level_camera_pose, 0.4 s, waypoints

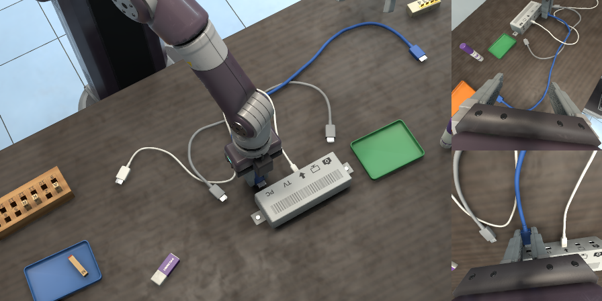R -18 1246 557, 2 100 -4, 87 0 49, 20. L 204 1126 870, -17 73 -66, -82 26 51, 94. Camera 1270, -5 90 44, 100 6 0
R495812389502600496587500549020 L551782467483573434418526551094

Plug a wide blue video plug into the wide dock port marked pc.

R497811387501600497588500548000 L551782467483573434418527551094
